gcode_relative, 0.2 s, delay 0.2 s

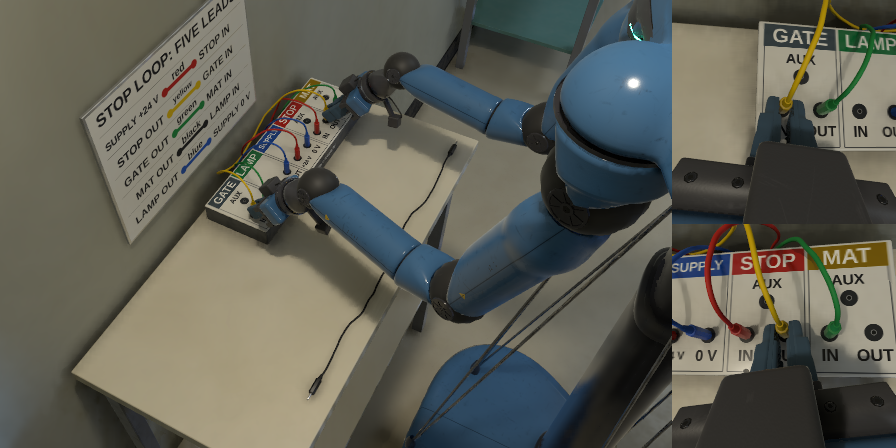R 643 -259 73, 68 10 -73, 14 -99 0, 11. L 642 58 73, 68 -9 -73, -13 -99 0, 11. Base. Camera 99 776 1156, 28 -55 -79, -89 -46 1

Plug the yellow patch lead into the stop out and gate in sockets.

T1 G91 G1 X-0.2 Y-0.1 Z-1.7 A0.0 B0.0 C0.0 S0.0
T2 G91 G1 X-0.1 Y0.0 Z-1.6 A0.0 B0.0 C0.0 S0.0
